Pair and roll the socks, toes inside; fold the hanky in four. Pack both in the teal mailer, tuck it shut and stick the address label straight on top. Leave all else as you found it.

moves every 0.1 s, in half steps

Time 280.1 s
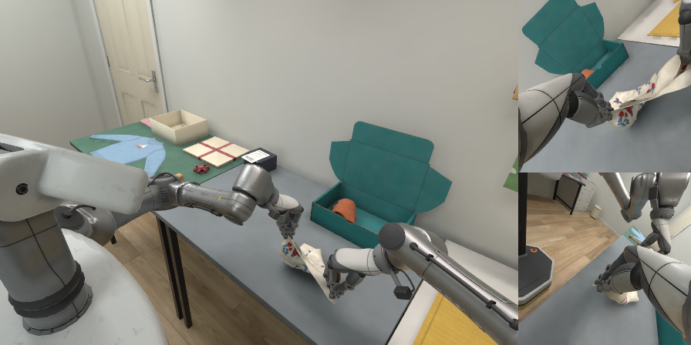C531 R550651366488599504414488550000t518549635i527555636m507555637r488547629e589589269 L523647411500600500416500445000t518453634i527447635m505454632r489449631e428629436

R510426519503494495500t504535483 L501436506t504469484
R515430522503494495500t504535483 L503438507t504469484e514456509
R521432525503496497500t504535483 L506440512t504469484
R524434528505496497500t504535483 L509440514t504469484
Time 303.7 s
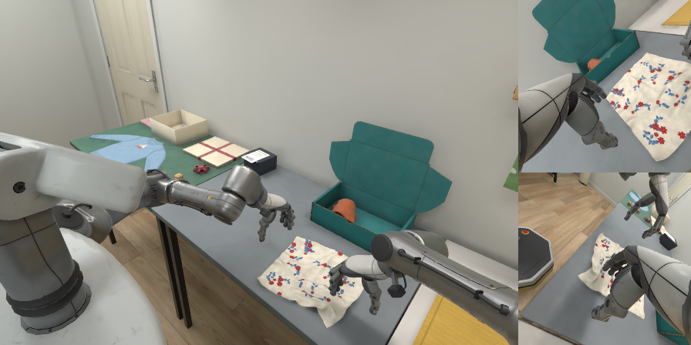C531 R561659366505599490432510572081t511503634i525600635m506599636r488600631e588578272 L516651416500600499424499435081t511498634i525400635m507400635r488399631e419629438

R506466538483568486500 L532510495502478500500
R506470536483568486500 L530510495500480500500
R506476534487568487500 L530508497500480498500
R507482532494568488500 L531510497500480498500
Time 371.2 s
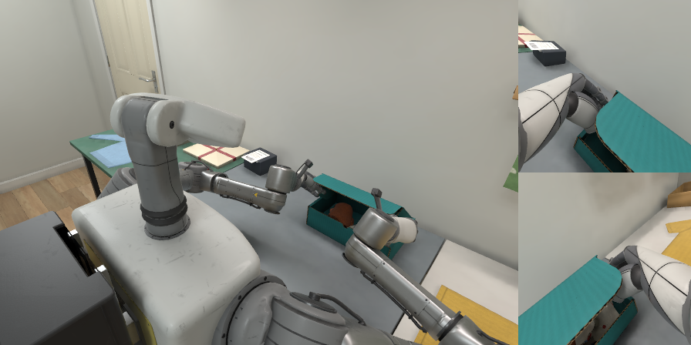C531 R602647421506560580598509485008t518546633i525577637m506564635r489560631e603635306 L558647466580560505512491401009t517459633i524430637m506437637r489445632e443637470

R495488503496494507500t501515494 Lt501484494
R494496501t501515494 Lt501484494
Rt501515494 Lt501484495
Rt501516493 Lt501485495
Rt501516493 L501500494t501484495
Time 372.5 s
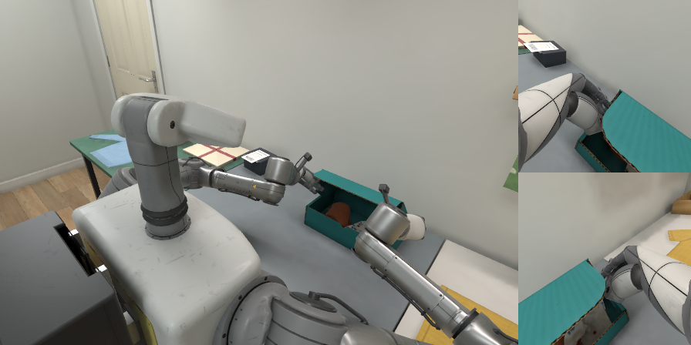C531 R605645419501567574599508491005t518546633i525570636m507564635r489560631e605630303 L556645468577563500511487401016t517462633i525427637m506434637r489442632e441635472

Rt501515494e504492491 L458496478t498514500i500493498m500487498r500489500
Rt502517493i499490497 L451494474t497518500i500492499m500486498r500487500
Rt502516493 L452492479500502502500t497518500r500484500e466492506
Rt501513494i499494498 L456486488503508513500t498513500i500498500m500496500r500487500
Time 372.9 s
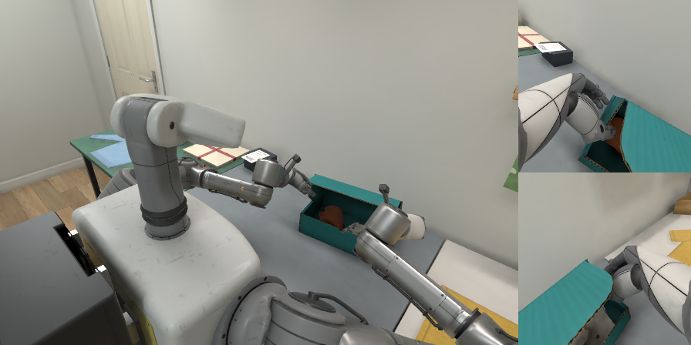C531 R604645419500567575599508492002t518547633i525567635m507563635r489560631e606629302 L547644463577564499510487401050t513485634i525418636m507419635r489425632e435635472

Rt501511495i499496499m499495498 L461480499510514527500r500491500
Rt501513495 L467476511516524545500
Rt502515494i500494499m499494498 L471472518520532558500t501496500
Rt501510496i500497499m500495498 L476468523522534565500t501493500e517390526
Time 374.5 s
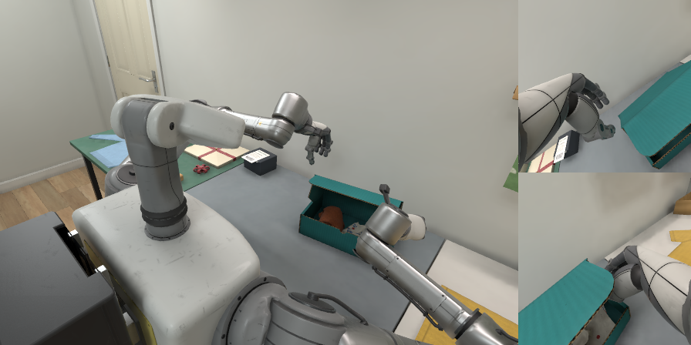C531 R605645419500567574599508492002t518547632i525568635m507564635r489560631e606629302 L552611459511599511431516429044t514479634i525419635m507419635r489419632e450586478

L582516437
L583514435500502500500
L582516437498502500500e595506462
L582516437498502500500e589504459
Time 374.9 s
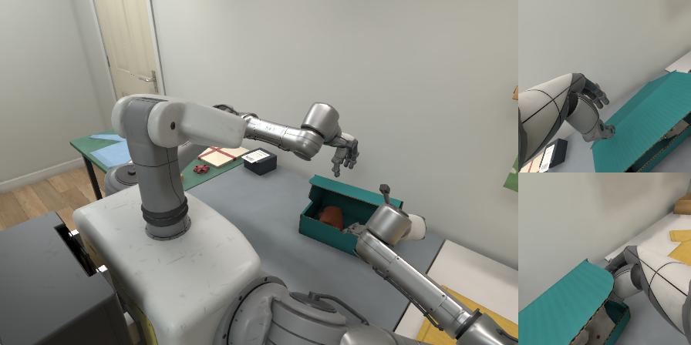C531 R605645419500567574599508492002t518547632i525568635m507564635r489560631e606629302 L570615446510599510430514430044t514479634i525419635m507419635r489419632e470587471

L577514442498502500500e582504457
L548508462
L516502485
Rt501512495
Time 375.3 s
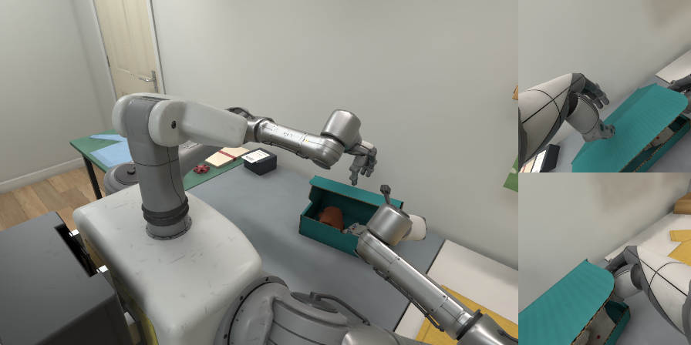C531 R605645419500567575599508492002t518547632i525567635m507564635r489560631e606629302 L579616439510599510429514431044t514479634i525419635m507419635r489419632e482587465

Rt501510496i499498499
Rt501510496
Rt501510496
Rt501510496
hold
R496498501
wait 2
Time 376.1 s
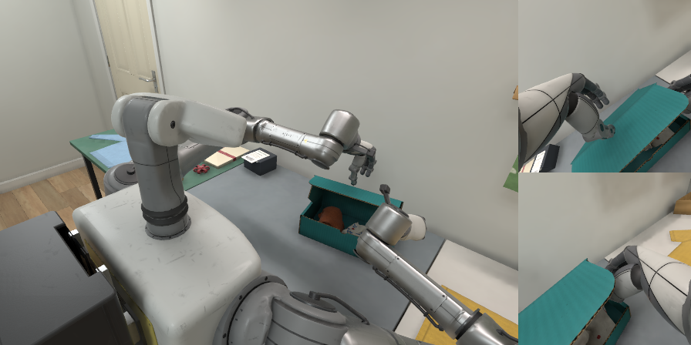C531 R605645419500567575599508492002t518548632i524568635m507564635r489560631e606629302 L579616439510599509429514431044t514479634i525419635m507419635r489419632e481588465

hold
L490500490500486502500t499505500i500496500m500496500r500495500
L482502479497472503500t499508500i500492500m500492500r500492500
L483508474495470503500t499508500i500492500m500492500r500492500e527482480
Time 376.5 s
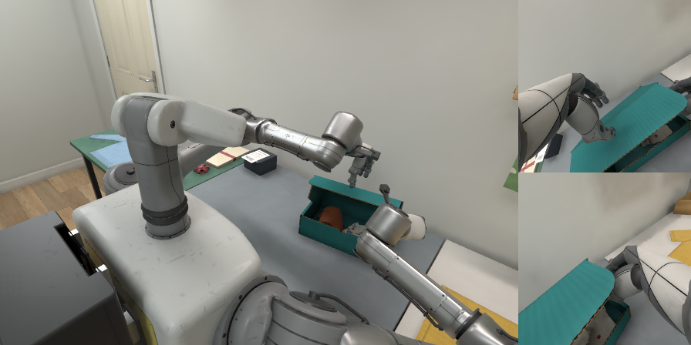C531 R605645419500567575599508492002t518548632i524568635m507564635r489560631e606629302 L577617436508599509438512422055t513484634i525414635m507413635r489413632e484588463

L486512478495474503500e518468484
L489520487497484503500e509468490
L491526494497494503500e501478496
L495526497e500492498
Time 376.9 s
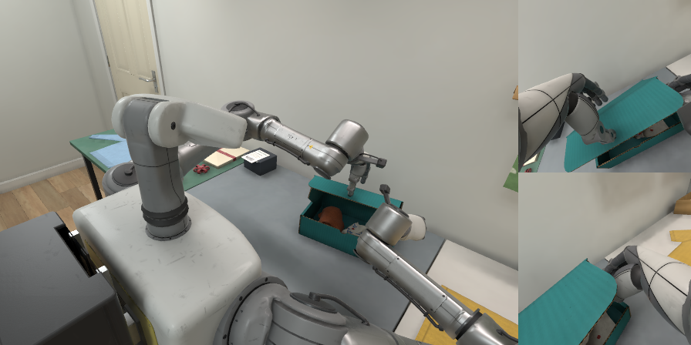C531 R605645419500567575599508492002t518548632i524568635m507564635r489560631e606629302 L575622434505600507446509417061t512487633i525411635m507410635r489410632e486582461

L495522497t500501501e502504498
Rt501510496i500497500m499492497 L495516497
Rt501512496 L496512499
Rt502514494i500496499m499492496
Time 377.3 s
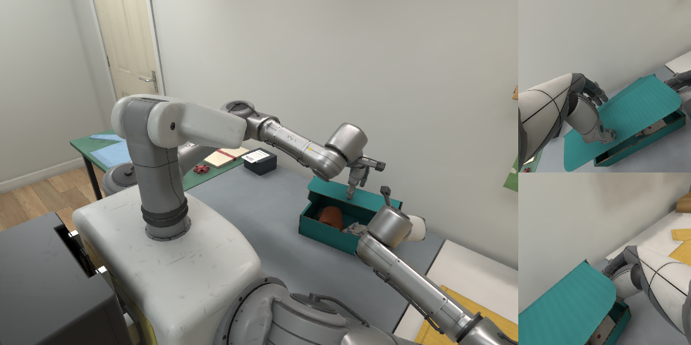C531 R604645419499565576599508493002t518547633i525567635m506563635r489560631e606630301 L575624434504600507445508417060t512487634i525411635m507410635r489410632e486582462

Rt502516493
Rt502516493 Lt500502500
Rt502516493
Rt501512495i500498500m500494498
R500498500t500504498i500499500m500498499
R500498498t500499500i500501500m500501500
R502500498r500501500
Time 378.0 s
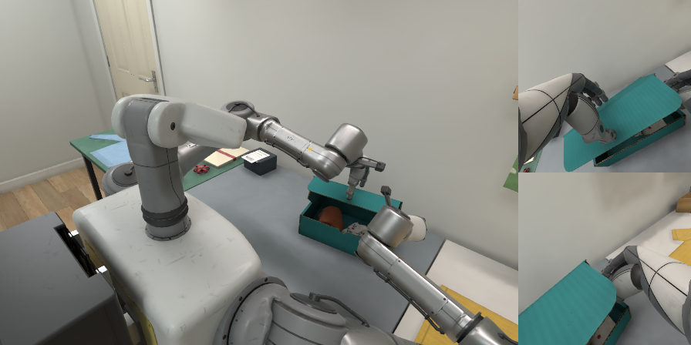C531 R605645419499565576599509494002t518546633i525567635m506562634r489560631e606630301 L575624434504600507445508417061t512487634i525411635m507410635r489410632e486582462

R502500498i500502500r500502500
R500500498t500501499i500502500m500502500 Lt500502500
R501500496t500499499i500503500m500504500r500504500
R501500496t499492499i500507500m500507500r500509500
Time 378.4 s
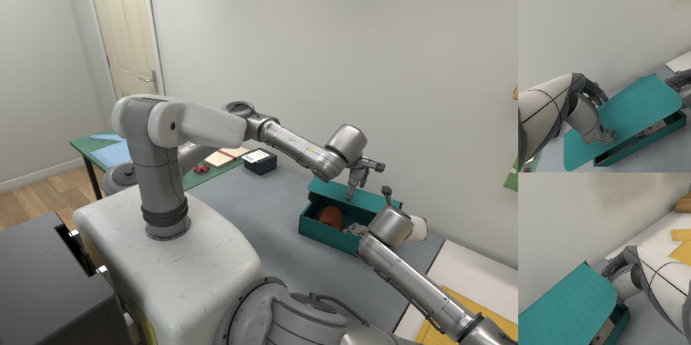C531 R605646418500566575599509493009t517542633i525569635m506565634r489562631e606630300 L575625434505600507445508417062t512488634i525411635m507410635r489410632e486582462

R499500494t497484500i500510500m500510501r500509500
R490502481t496478500i500512500m500512501r500510500
R477502466t497479500r500510500
R473502455t498491500i500503500m501504500
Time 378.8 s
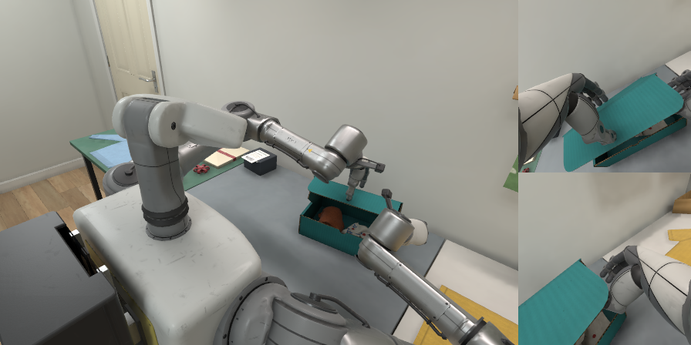C531 R605646416500566575599508493037t514525633i525580635m506576635r489573631e605630297 L575625434505600507445508417063t512489634i525411635m507410635r489410632e486582462

R478500452t500500501
R497496450t501505501i500498500e500484447 Lt500499500
R516488448497498497500i500497500e504464439
R526480457483486492500
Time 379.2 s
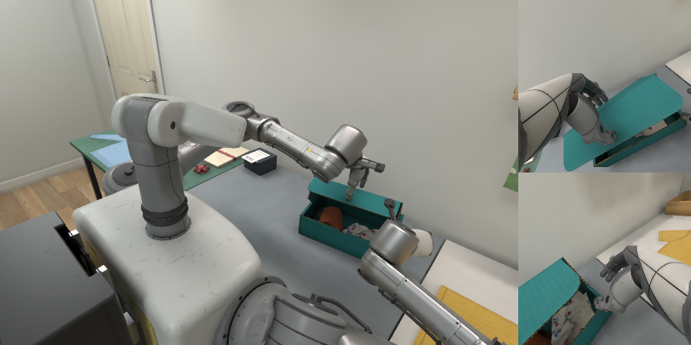C531 R604646404500567574599508493041t514522634i525580635m507578635r489579631e605627287 L575625434505600507445509417062t512489634i525411635m507410635r489410632e486582462

R530474470464474486500
R530470486450462478500 Lt500499500
R528468494442456474500 Lt500499500
R529468498438454474500 Lt500498500
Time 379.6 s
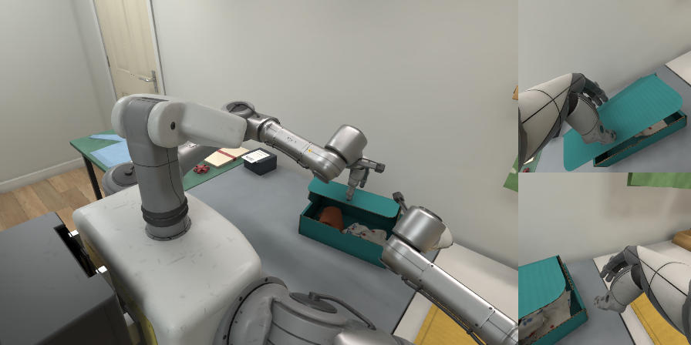C531 R610642399496587549598495517040t514523634i525579635m507578635r489579631e609609284 L575625434505600507445509417062t512489634i525411635m507410635r489410632e486582462

R529468500438454474500
R528470511440454474500
R529474525446454475500
R535478551463454483500e507466567 Le500502500
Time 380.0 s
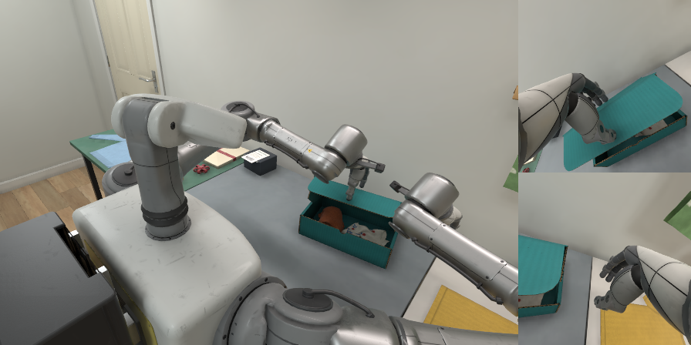C531 R617637400504600509586493551040t514523634i525579635m507578635r489579631e611597294 L575625434505600507445509417061t512488634i525411635m507410635r489410632e486582462

R540482575479454491500e504480564
R543484590489456495500
R543486600491456496500
R544486604491454496500
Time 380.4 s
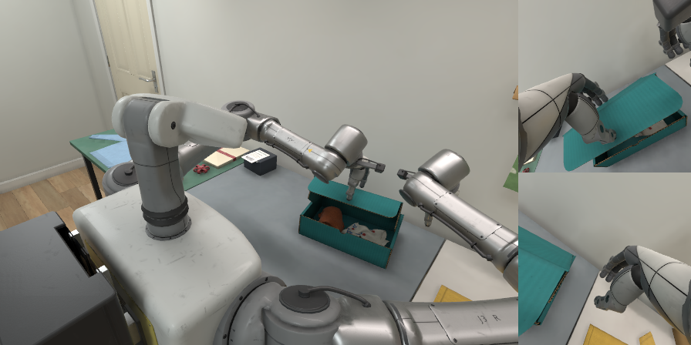C531 R626634417507600497565498576040t514523634i525579635m507578635r489579631e611593309 L575625434505600507445509417061t512488634i525411635m507410635r489410632e486582462

R541486598493458496500
R524490563497474495500
R509494525501490496500
hold
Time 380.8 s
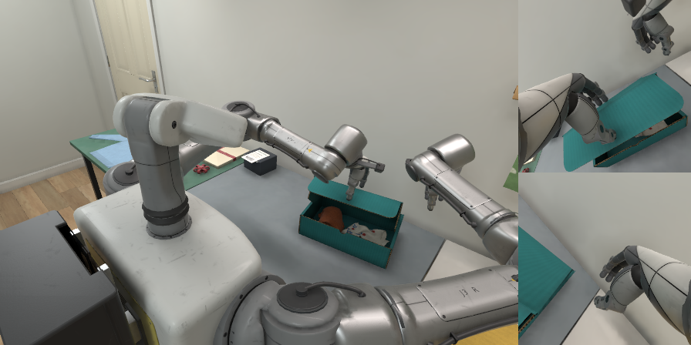C531 R632632430509599494548501588040t514523634i525579635m507578635r489579631e609592322 L575625434505600507445508417061t512488634i525411635m507410635r489410632e486582462

hold
hold
R503502530503494505500t500501500i500499500m500498500r500498500
R511504560506486510500t501504500i500496500m500495500r500495500
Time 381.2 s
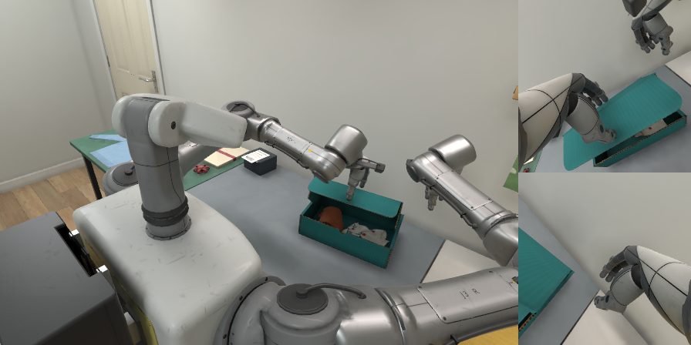C531 R633632432508600495547500588039t514523634i525579635m507578635r489579631e609593324 L575625433505600507445509417060t512487634i525411635m507410635r489410632e486582462

R512506574506482512500i500496500 Lt500501499
R506508571506482512500t501504500i500496500m500495500r500495500
R493512564505482513500t501504500i500496500m500495500r500495500
R478518559507482516500t501504500i500496500m500495500r500495500e474510570 Le500502500
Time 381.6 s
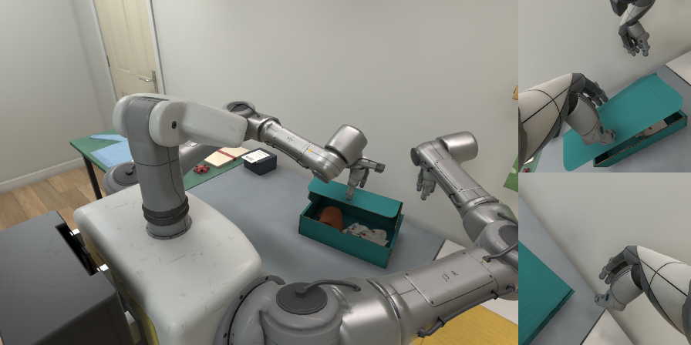C531 R634635447499600499535502594029t515528634i525574635m507572635r489572631e605595338 L575625434505600507445509417061t512488633i525411635m507410635r489410632e486582462

R465524554504482517500t501504500i500496500m500495500r500495500
R457528552504482519500t501504500i500496500m500495500r500495500 Lt500500501
R452534547504480519500t501504500i500496500m500495500r500495500
R451540542504482519500t501504500i500496500m500495500r500495500
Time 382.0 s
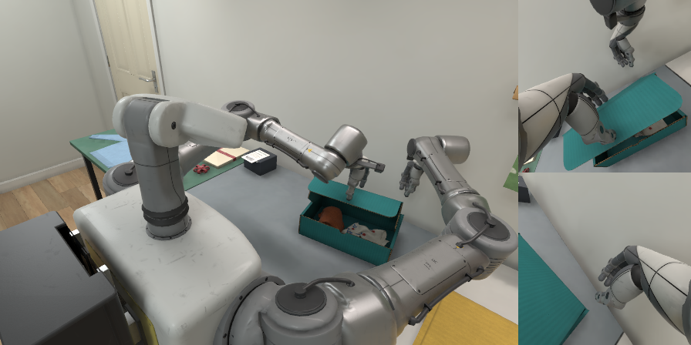C531 R626641458485599500521503598019t516532634i525569635m507566635r489566631e599598350 L575625434505600507445509417061t512488634i525411635m507410635r489410632e486582461

R450542538502484519500t501504500i500496500m500495500r500495500
R451544534502484519500t501504500i500496500m500495500r500495500
R452542530504484517500t501504500i500495500m500495500r500495500
R453540526502486517500t501504500i500495500m500495500r500495500
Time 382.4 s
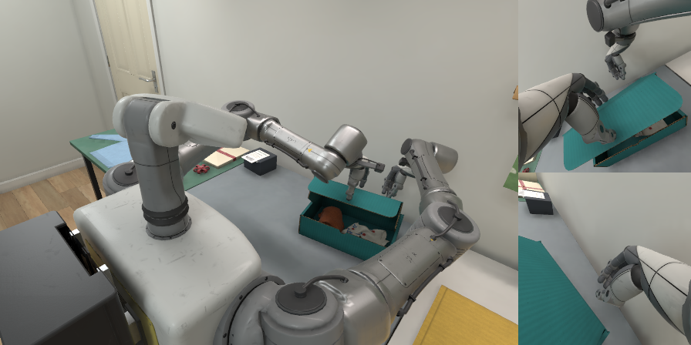C531 R617649465473596499510504599010t516537634i525565635m507560635r489561631e592603361 L575625434505600507445509417061t512488634i525411635m507410635r489410632e486582461

R456534523501492513500t501504500i500495500m500495500r500495500
R457530517501496506500t501504500i500495500
R460526511t501504500i500495500
R461522508t501504500i500495500
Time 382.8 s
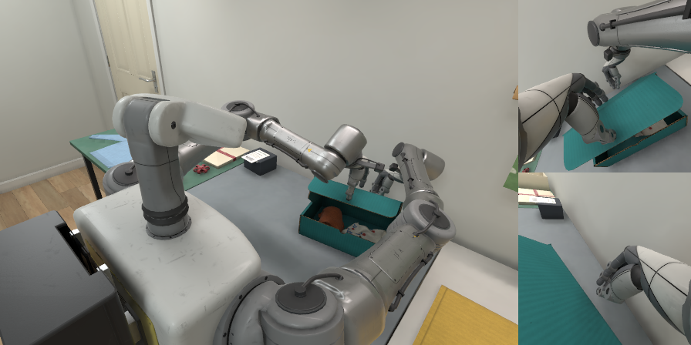C531 R608658470465594498504504600000t517542634i525558636m507555635r489555631e587607367 L575625434505600507445509417061t512488634i525411635m507410635r489410632e486582461

R461520508t501504501
R466516506t500502499i500498499m500499499
R477510503t501513495i498492497m499496498e494502507 L498498500
Rt502515494i498491497
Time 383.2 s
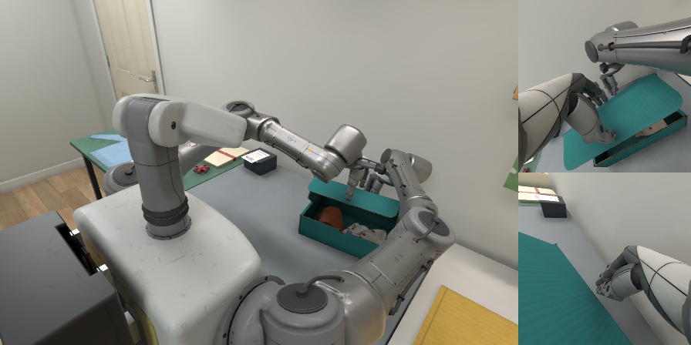C531 R601662472466594498504504600000t518545634i525555635m507554635r489555631e587610366 L575625434505600507445509417061t512488634i525411635m507410635r489410632e486582462

Rt504531484i496482491m499491495
Rt504530485
Rt503529486
Rt503528486i497480491
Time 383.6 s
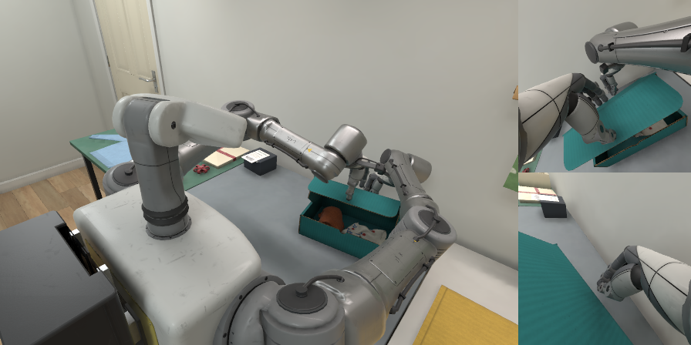C531 R601662472466594498504504600000t518549633i523557636m506552634r489555631e587610366 L575625434505600507445509417061t512488634i525411635m507410635r489410632e486582462

R497498495t503527486
R497498493t503526486
Rt502524487i494481491
Rt502524488i493482492m500495498
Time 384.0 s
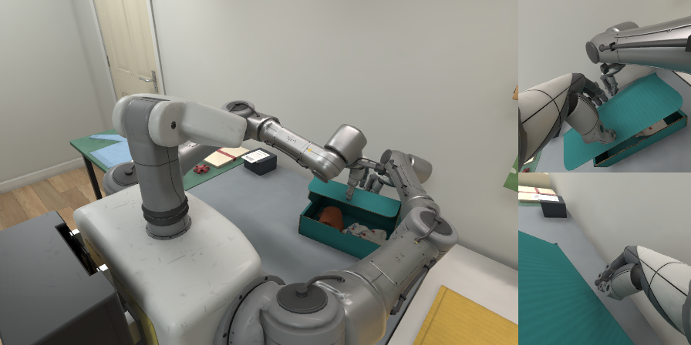C531 R602662471466594498504504600000t519551632i527556636m506550633r489555631e588610365 L575625434505600507445509417061t512488634i525411635m507410635r489410632e486582462

Rt502524487i493482491
Rt502523488i494482492m500496498
R497496497t501518491i493486493m499497498
Rt502520490i492487494m499496498
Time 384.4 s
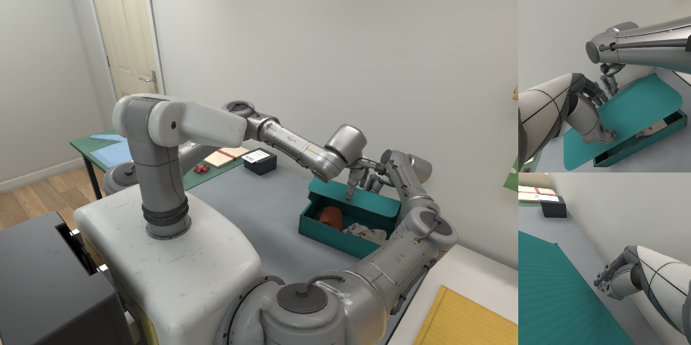C531 R602662472466594498504504600000t519552632i530553635m507551634r489555631e588610365 L575625434505600507445509417061t512488634i525411635m507410635r489410632e486582462

Rt502522489i492486493m499495497
R495498497t502523487i494481491 L496502499
R491498494t502521489i493482492 L489516495505500497500
R490498491t502520489 L483530492510498494500
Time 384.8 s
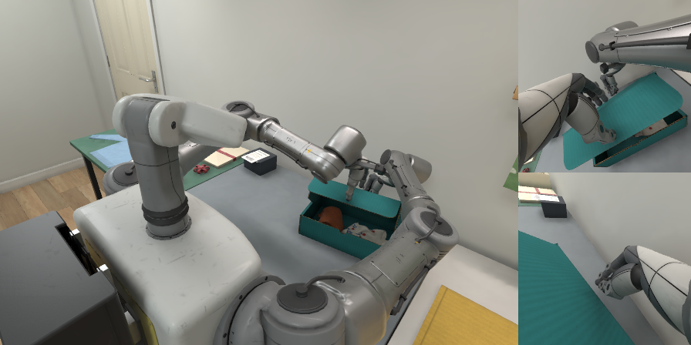C531 R601661471466594498504503600000t519554631i525559637m506549632r489555631e588610364 L574626434506600508446510417061t512488634i525411635m507410635r489410632e485582462

R492498492t502522488i495478490 L482538488514498491500
Rt502523488i501475489 L485538484517500489500
Rt502523488 L489538485522500486500
Rt502521489i496477490m500498499 L492534490524500485500
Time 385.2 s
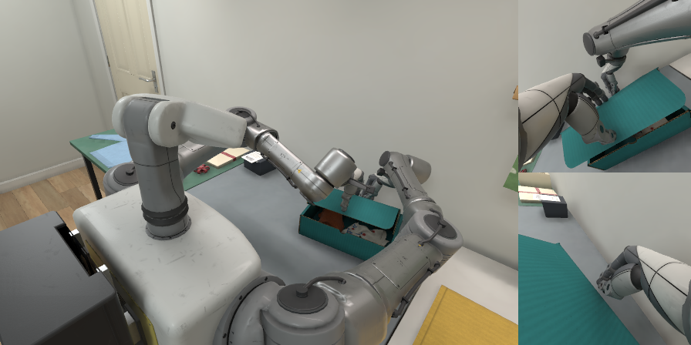C531 R600662471466594498504503600000t519553631i524560637m506548632r489555631e589610363 L572633432513597520448524418062t512489634i525410635m507410635r489410632e487587462

Rt502521489 L497530495526500483500
Rt502521489 L502530502531500480500
Rt501518490i494480491m500498499 L504530509531500480500
Rt501518491 L507528514529500482500t500498500e514518491
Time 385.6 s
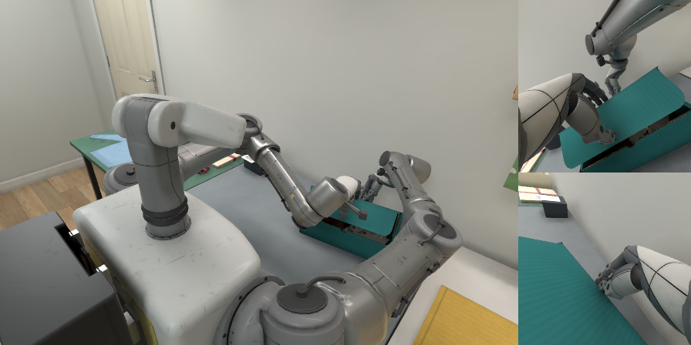C531 R600662471466594498504503600000t519554631i528558637m506548632r489555631e589610363 L573639433525589539452546425062t512489634i525410635m507410635r489410632e490592460

Rt501518490 L504516509517500489500
Rt502519490i494479491
Rt502519490 L498502502
Rt502519490 Lt500498500
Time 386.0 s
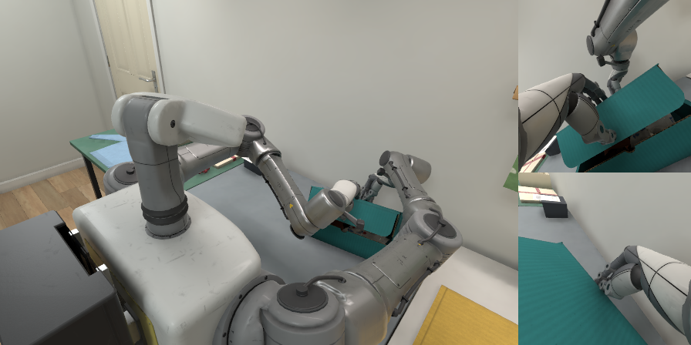C531 R600661471466594498504503600000t520556630i531555636m506548632r489555631e589610363 L573641434529585545454553429062t512489634i525410635m507410635r489410632e491593459

Rt501516491i491484493m500495499r500496500 Lt500497500
Rt501518489i490483492m500494498
Rt501518490
Rt501518490
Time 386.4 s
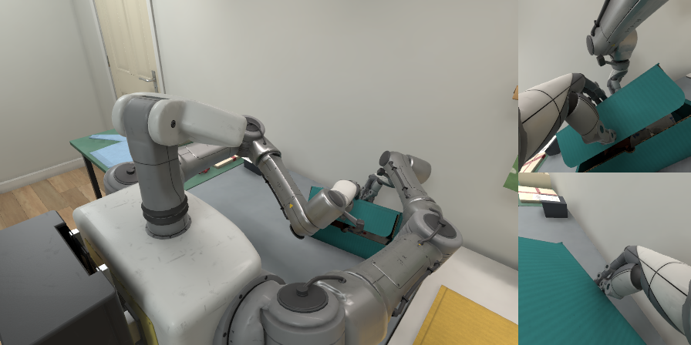C531 R600662471466594498504503600000t520556630i530555636m507546632r489552631e589610363 L573641434529585545454553429062t512488634i525410635m507410635r489410632e491593459

Rt501519490i491482492m499498499
Rt501519490i491482492
Rt499505498i494489496m500504502r500502500
Rt499501499i497488495m500506502r500504500
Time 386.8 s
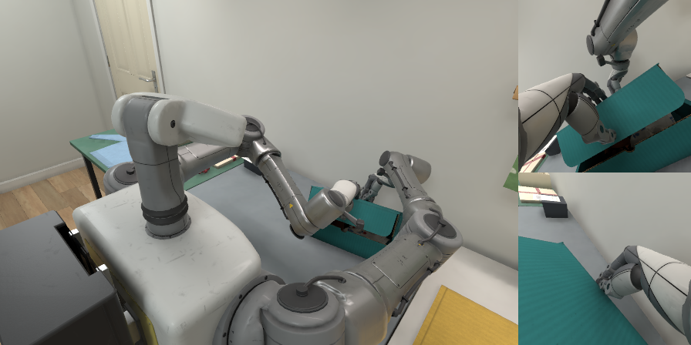C531 R600661471466594498504503600000t520555631i526560637m506545632r489551631e589610363 L573641434529585545454553429062t512488634i525410635m507410635r489410632e491593459

Rt499499500i497489496m500507502 L500500500
Rt499502499i496488495m500504501
R497498497t500512495i495482493m500501500
Rt501516492i494480491m500498499 L500500502
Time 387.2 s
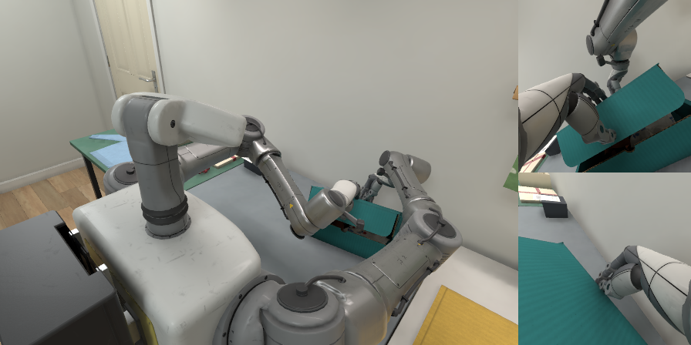C531 R600661471466594498504504600000t520556631i528559637m506549632r489555631e589610363 L573641434529585545454553429062t512488634i525410635m507410635r489410632e491593459

Rt501519490i493479491m500497499 L508504512498500502500
Rt501518490m500498499 L517512524493498503500
Rt501517491 L518518527493496505500
Rt501516490i489482492m500495498r500496500 L514522522t501496500
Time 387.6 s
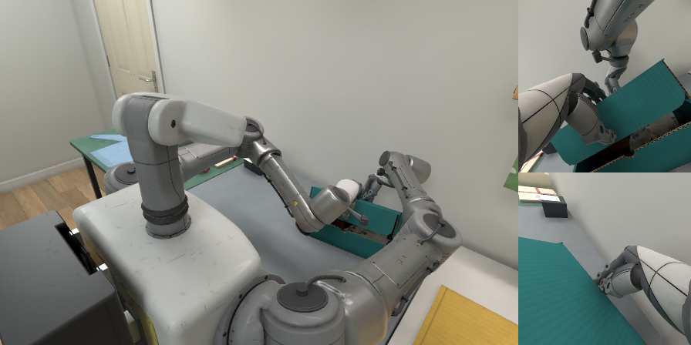C531 R600662471466594498504504600000t520559629i531555636m506547632r489555631e589610363 L576643438526587542454549426063t512489634i525410635m507410635r489410632e490594459

Rt501516490i490482492 L506528508503500497500
Rt501516491m499495499 L497536495510500492500t501495500e512526491
Rt501516491 L492542490512500492500e510528490
Rt501517490i492478490 L492540488510500494500e510528490
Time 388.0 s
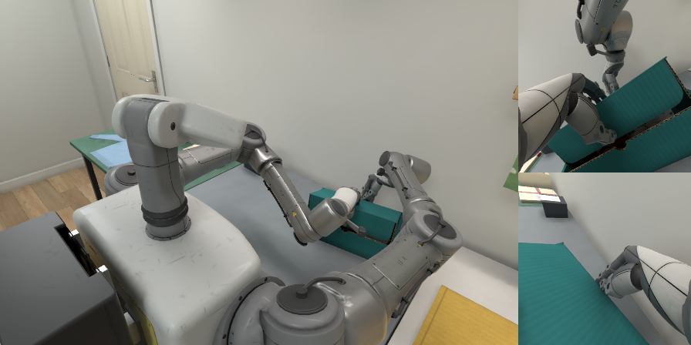C531 R600662471466594498504503600000t520557630i527560637m505545632r489551631e589611363 L576649438529584546455554429063t512489634i525409635m507409635r489410632e491598458

Rt501518490i493476490 L494528492505500495500
Rt501518490
Rt501517490 Lm500501500r500502500
Rt501517490 Lt501491500i500505500m500502500r500504500
Rt501518490 Lt501491500
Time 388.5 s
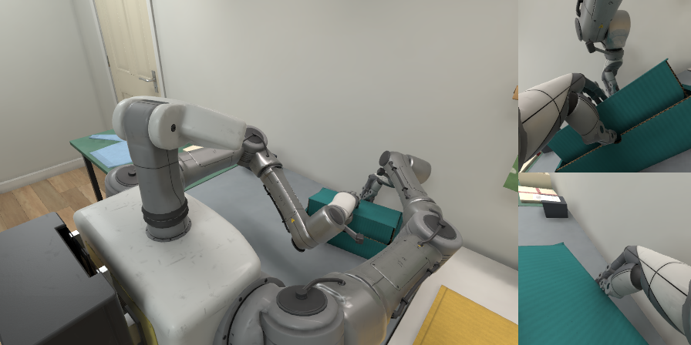C531 R600661471466594498504503600000t520557630i528560637m505544632r489551631e589611363 L576652437531582548457557430065t512489634i525409635m507408635r489410632e492601457

Rt501518490 Lt501491500r500501500
Rt501518490 Lt500491500
Rt501518490
Rt501518490
Rt501518490 Lt500492499
Rt501518490 Lt500492499
Rt501518490 Lt500492499
Rt501518490 Lt500492500m500502500
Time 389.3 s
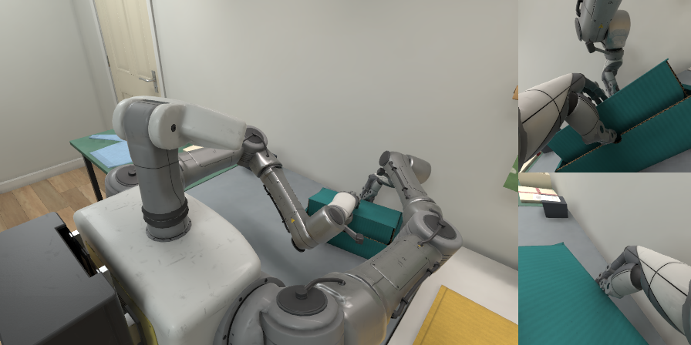C531 R600661471466594498504503600000t520557630i528560637m505544632r489551631e589611363 L576652437531582548457557430063t512489634i525409635m507409635r489411632e492601457

Rt501518490 Lt500492500
Rt501518490 Lt500493500i500504500
Rt501518490 Lt500494500
Rt501518490 Lt500494500
Rt501518490 Lt500494500
Rt501518490 Lt500493499
Rt501518490
Rt501518490 Lt500492499
Rt501518490 Lt500493500
Rt501518490 Lt500494500i500503500
Rt501518490 Lt500495500m500501500
Rt501518490 Lt500495500i500502500
Rt501518490 Lt500495500
Rt501518490 Lt500495500
Rt501518490 Lt500494500i500503500
Rt501518490 Lt500494500
Rt501518490 Lt500494500
Rt501518490 Lt500494500
Rt501518490 Lt500494500
Rt501518490 L498502500495500505500t500493500m500502500
Rt501518490 L497496497483500511500
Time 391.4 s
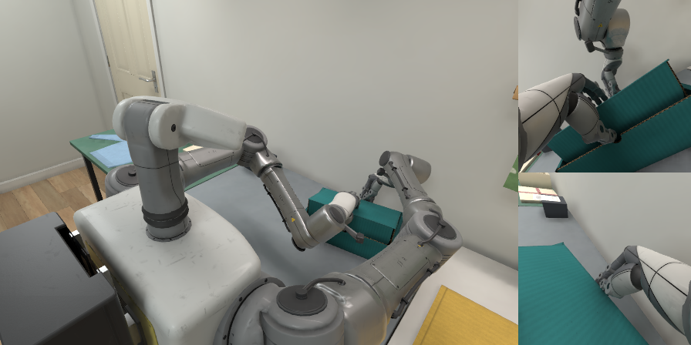C531 R600661471466594498504503600000t520557630i528560637m505544632r489551631e589611363 L576653437530583547456556429063t512488634i525409635m507409635r489411632e492601457

Rt501518490 L495494495474500517500
Rt501518490 L493496494469500520500t500495499
Rt501518490 L494504490468500521500e485494511
Rt501518490 L492512490469500520500t500495500i499505500m500505500r500501500e488498509
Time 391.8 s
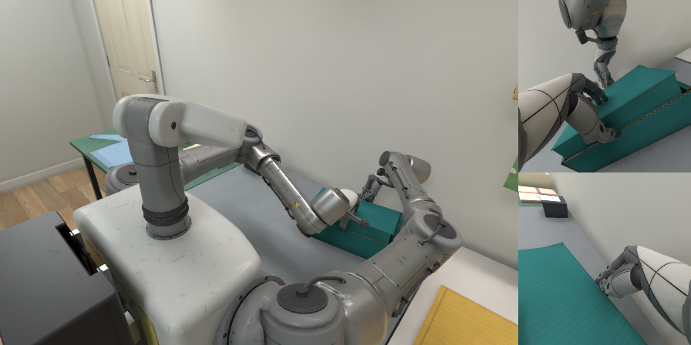C531 R600661471466594498504504600000t520557630i528560637m505543631r489551631e589610363 L575653435516595527450531419058t513484633i525410635m507408635r489411632e489600460

Rt499501500i495487495m501508502r500504500 L494520490474500515500t500497500i500504500m500504500e490506506
Rt499500500 L494528492479500512500t499504500i500499500m500502500r500498500e493518505
Rt499502499i495486495m501507502 L495522493486500509500e495510503
Rt500512494i495481492m501500500 L497514495t499505500e498510502
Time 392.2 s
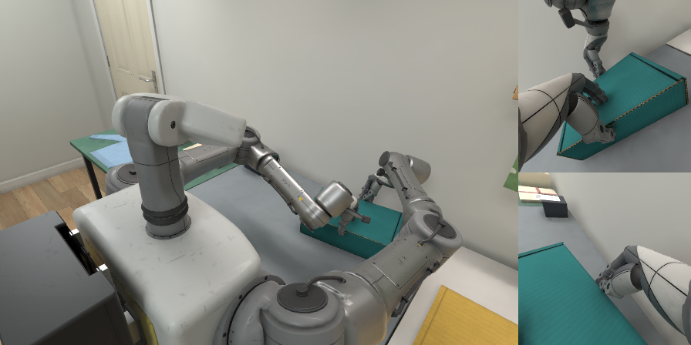C531 R600662471466594498504504600000t520556630i527560637m506549632r489555631e589610363 L573658433509599514448516416060t513486634i525411635m507409635r489410632e488601461

Rt501517491i494478490m500498499 L497492497498500502500m500502500
Rt501516492i493479491 L492470492
Rt500513493i493482492m500499499 L486450491
Rt500512494 L474444496
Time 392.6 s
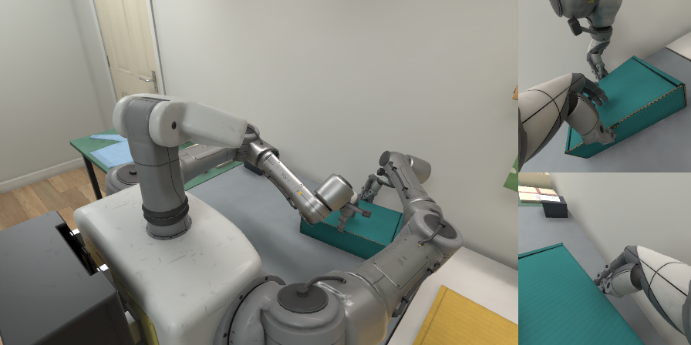C531 R600662471466594498504503600000t520558630i530555636m506548632r489555631e589610363 L571652432508599513448516416061t512488634i525410635m507411635r489410632e487599461

R502492498t501516490i490482492m499494498r500496500 L459448507m500499500e472466522
R518478504500498500500t500511494i492486494m500499500r500501500 L445450516
R528464504500496498500t500511494i492485493r500501500 L446460520
R527458498502494492500t500511494i492482492 L466478513
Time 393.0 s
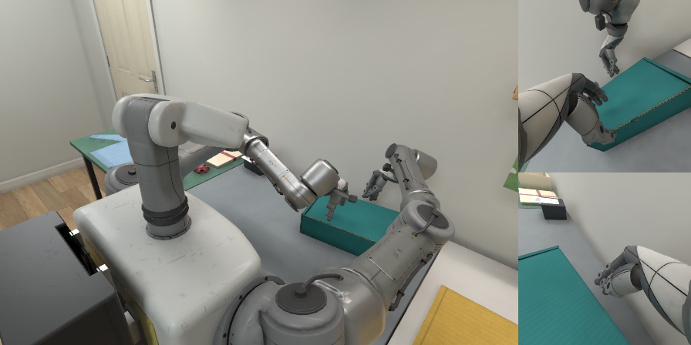C531 R605657472466594498502503600000t520558629i529558637m506547631r489555631e586607367 L562643435509599513448516416062t512488634i525410635m507410635r489410632e480592466

R526456485503490486500t500508496i493485494m500502501
R523456472503486476500t500509495i494482492
R517456463505482470500t500511494i496478491m500501500
R512456458506480466500t500512494
